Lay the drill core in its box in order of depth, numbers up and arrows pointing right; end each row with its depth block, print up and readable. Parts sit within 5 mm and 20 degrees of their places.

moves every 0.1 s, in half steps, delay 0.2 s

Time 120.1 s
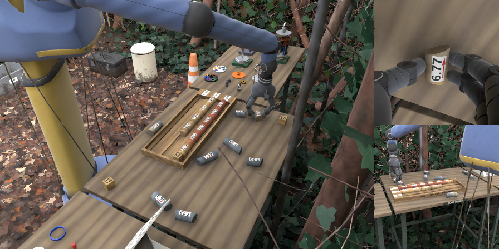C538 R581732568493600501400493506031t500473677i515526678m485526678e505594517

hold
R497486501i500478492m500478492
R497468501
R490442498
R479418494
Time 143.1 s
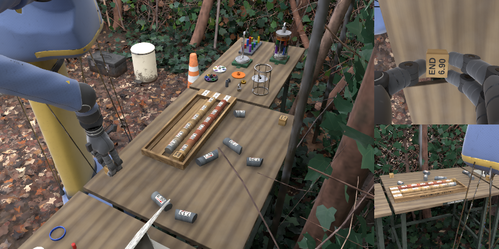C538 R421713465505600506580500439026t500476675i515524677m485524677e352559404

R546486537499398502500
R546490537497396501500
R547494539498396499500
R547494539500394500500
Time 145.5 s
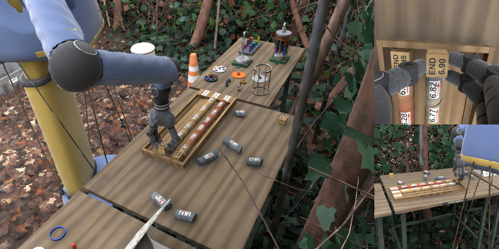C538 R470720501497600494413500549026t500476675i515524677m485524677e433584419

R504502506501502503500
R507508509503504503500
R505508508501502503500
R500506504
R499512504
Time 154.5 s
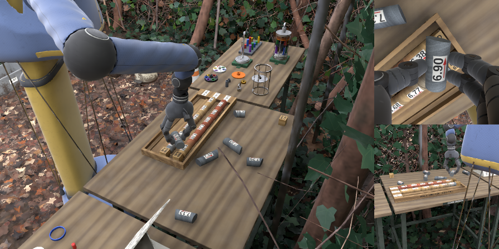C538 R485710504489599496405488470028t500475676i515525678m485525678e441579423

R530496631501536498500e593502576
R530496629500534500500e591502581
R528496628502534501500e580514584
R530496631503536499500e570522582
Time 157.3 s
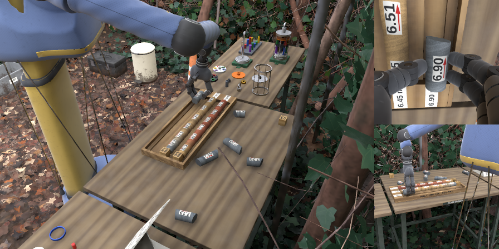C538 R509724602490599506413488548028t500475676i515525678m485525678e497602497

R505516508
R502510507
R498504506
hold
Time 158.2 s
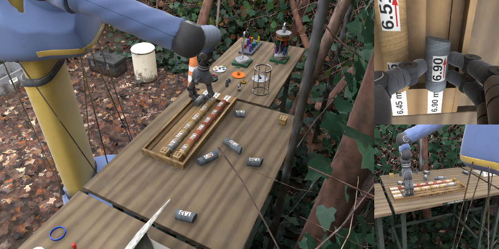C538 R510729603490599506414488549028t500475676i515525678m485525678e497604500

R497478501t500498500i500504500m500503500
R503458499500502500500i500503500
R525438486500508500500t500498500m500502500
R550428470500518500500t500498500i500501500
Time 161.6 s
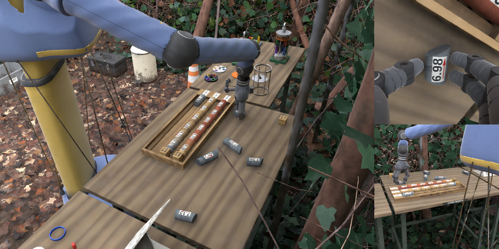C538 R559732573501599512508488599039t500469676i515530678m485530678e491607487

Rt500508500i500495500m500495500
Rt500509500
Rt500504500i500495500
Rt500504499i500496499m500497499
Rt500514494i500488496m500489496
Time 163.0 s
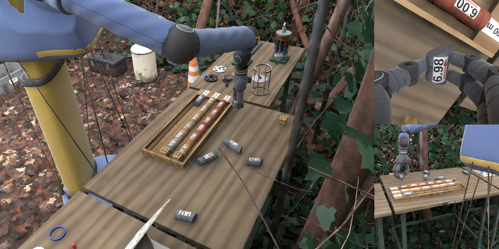C538 R555716575501599512503488599028t500475676i515526678m485526677e491599481

R377490532499424502500
R375500532499422502500e502494501
R380510529499424502500e507498511
R384522529499424504500e508508518
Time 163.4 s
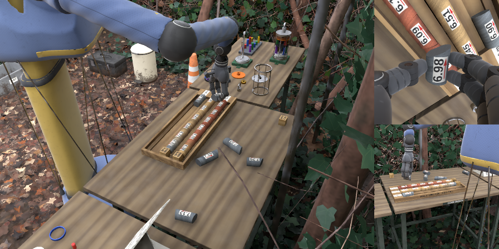C538 R529710580496599511457489589028t500475676i515526678m485526677e489595477

R403534525499438504500e507518522
R433542519499464502500
R459544512501482503500
R480536503
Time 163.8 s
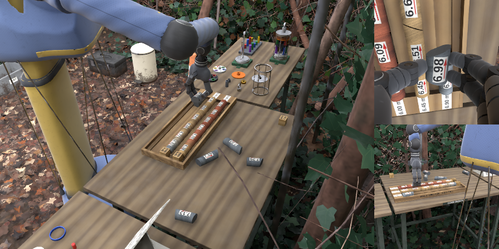C538 R506715586491599506417489555028t500475676i515526678m485526677e491597480

R494522500
hold
hold
hold
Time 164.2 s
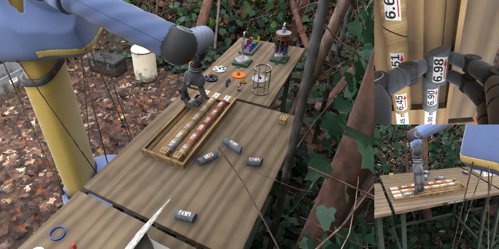C538 R500723587489599506413488548028t500475676i515526678m485526677e490602482

R502510505
R506522507
R505524508
R505516510
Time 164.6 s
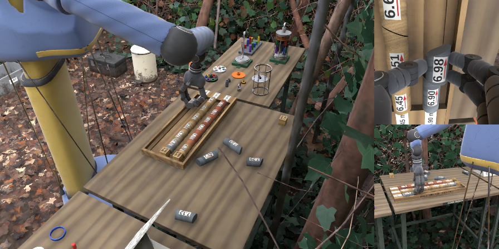C538 R501724587489599506413488548028t500475676i515526678m485526677e490602482

R502510507
R500504504
hold
hold
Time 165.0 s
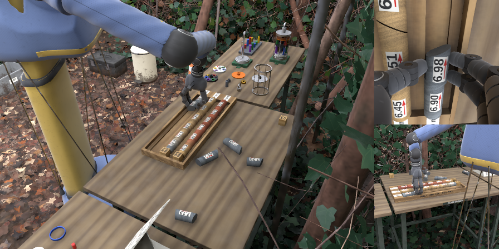C538 R502729589489599506413487548028t500475676i515526678m485526677e490605485

Rt500519493i500484495m500484495
R499498502t500507498i500494499m500495499
Rt500499500i500501500m500501500
R499494502t500498500i500502500m500502500
R499478502t500498500i500503500m500503500
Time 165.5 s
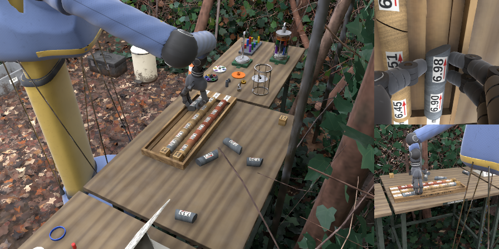C538 R502729589489599506413487548029t500475676i515526678m485526678e490605485

R501458496
R514442473498506499500t500498500m500501500e499460470
R528434449498516499500t500498500i500501500m500501500e488450446
R541446419500538500500t500498500e467460419
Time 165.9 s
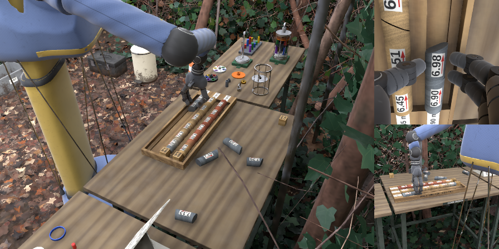C538 R503725588489599506413488548034t500472676i515529678m485529678e491603483

R554464396500560500500t500498500i500501500
R560480386500578500500
R560488386500590500500
R560494388500594500500
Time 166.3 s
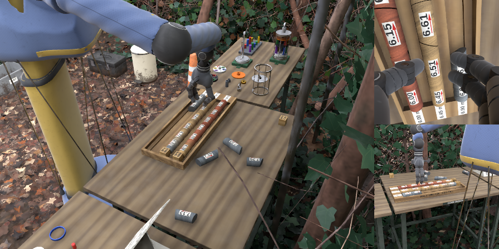C538 R512714572492599509430488570038t500469676i515529678m485529678e484594468

R560498388500594500500e439500430
R560500388500594500500e445498441
R559502390499594497500e449500449
R557510395499592497500e455508460
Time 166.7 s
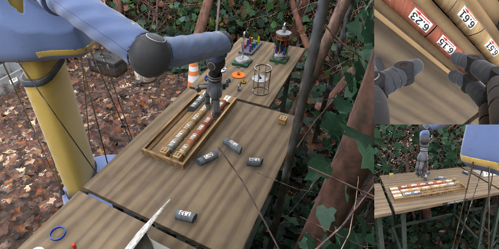C538 R526713547499599512492488599039t500469676i515530678m485530678e470594450

R552516402499590497500e464514471
R540524423498574499500e476518484
R530532443498556499500e487520495
R518532470499530497500
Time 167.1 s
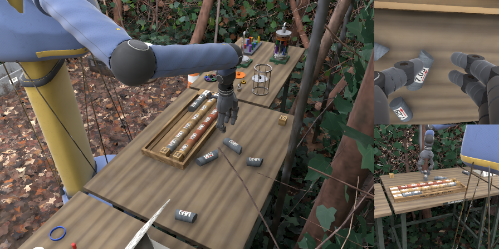C538 R539715523507599510558488581039t500469676i515530678m485530678e461595441

R506524489499512497500
R501512498
R499502504
hold
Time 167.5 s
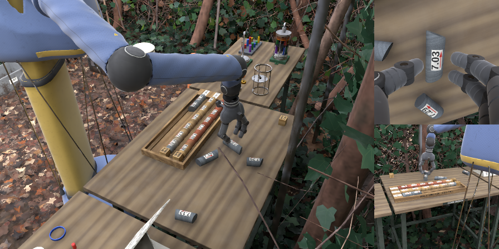C538 R544722514509599508578488562039t500469676i515530678m485530678e459598440

hold
R500506500500498500500
R502518501
R499528502500498500500
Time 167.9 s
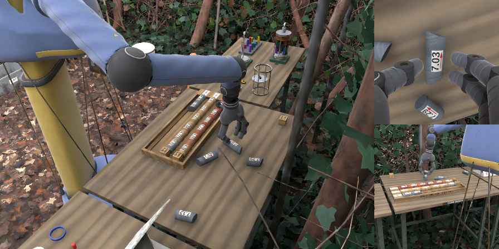C538 R544723514510599507578488562039t500469676i515530678m485530678e459599440

R499532502
R497528501
R497518501
hold
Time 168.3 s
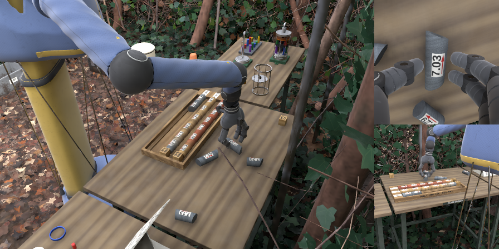C538 R544729514509599508577488563039t500469676i515530678m485530678e459602442

R497498501
hold
hold
Rt500508500i500495500m500496500
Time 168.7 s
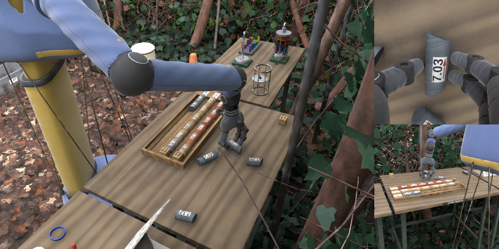C538 R544732514509599508577488563039t500469676i515530678m485530678e459603443

Rt500509500
Rt500504500i500495500m500496500
Rt500503499i500497499m500497499
Rt500514495i500488497m500489497
Rt500524490i500481493m500481494
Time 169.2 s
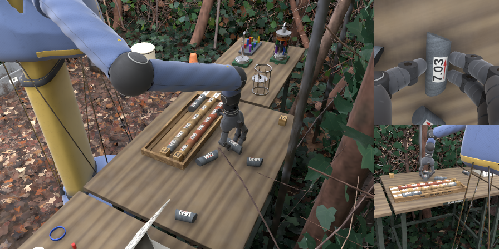C538 R544732514509599508577488563031t500474677i515527678m485527678e459603442

R499488502t500527488i500479492m500479493
R499472502t500527488i500478492m500479492
R496448505e498474489
R489422511m500479493e497464484
R473416531500488500500e499466487
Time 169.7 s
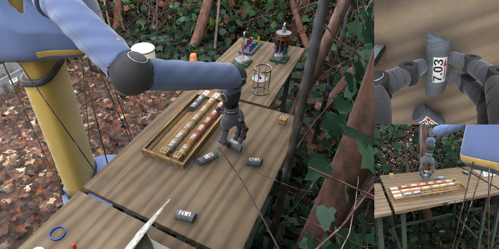C538 R544728514509599508577488563028t500475676i515526678m485526678e459602442

R451430556500470500500e501474492
R434450573499448502500
R429468580499426502500
R425482585499410502500
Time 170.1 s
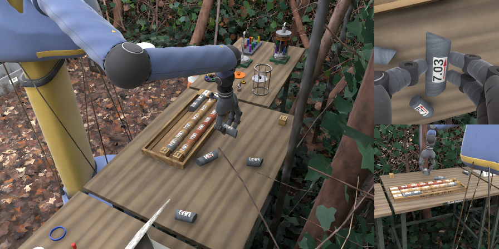C538 R536713522509599509566487574028t500475676i515526678m485526678e458595439

R423490586499404502500e528494523
R424494589499402502500e535494531
R424498587499402502500e541500539
R422502588499402502500e546504547
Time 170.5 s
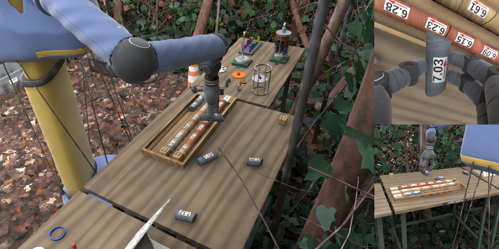C538 R520710540502599512506488599028t500475676i515526678m485526678e463593442

R424504587499404502500e550506555
R425512585499410502500e549514561
R430522578499420502500e545520562
R441532565501440503500e534528556
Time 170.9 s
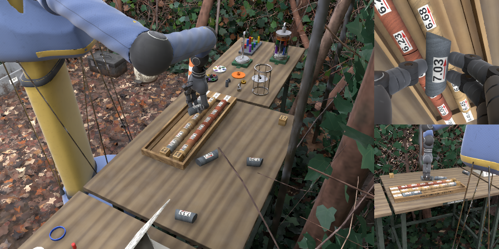C538 R504711559493599509438489577028t500475676i515526678m485526678e473593452

R457538546501468503500e519530539
R473538526500486500500e507528522
R489530513e500520511
R494520504
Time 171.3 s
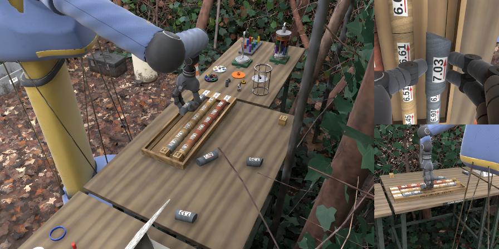C538 R492719571489599506414488549028t500475676i515526678m485526678e481599465

hold
hold
hold
R499496502
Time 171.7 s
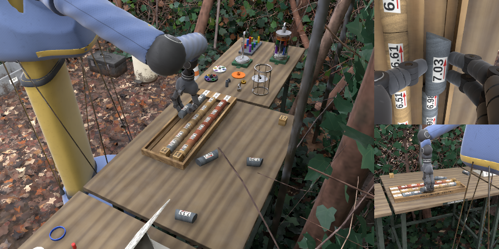C538 R491723571489599506413488548028t500475676i515526678m485526678e481602467

hold
R500496500
hold
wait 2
R502508505
